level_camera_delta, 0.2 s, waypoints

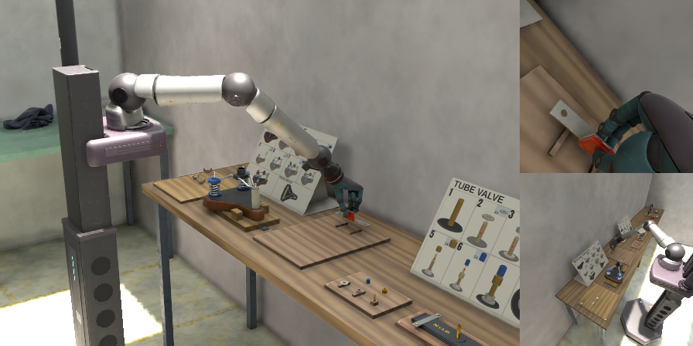R 288 807 1983, 12 98 -16, 79 0 61, 5, tips 15 36 124, 23 56 126, 6 56 125, -9 40 58, -21 40 53. Base. Camera 867, 0 32 95, 100 1 0

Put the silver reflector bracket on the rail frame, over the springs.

R418446545499538500495t501516494i498492497m500492496r499501498l500500500 B501500500
